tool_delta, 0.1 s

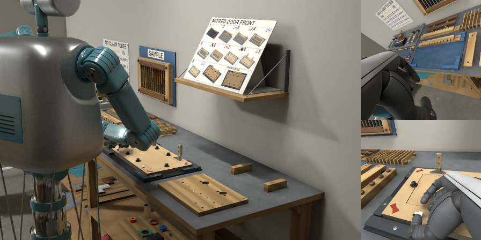R -280 635 1951, -35 71 62, 87 0 49, 14, tips 17 26 107, 18 68 108, 6 43 74. L -617 340 2057, 0 100 0, -17 0 -99, 21, tips 16 -22 106, 17 -72 108, 7 -44 74. Base. Camera 656, 0 25 97, 100 0 0

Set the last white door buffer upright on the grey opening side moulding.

R499500501498501502499t500500500i500500500m500500499 L500500500500500500501t500500500i500500500m500500500 B500500500
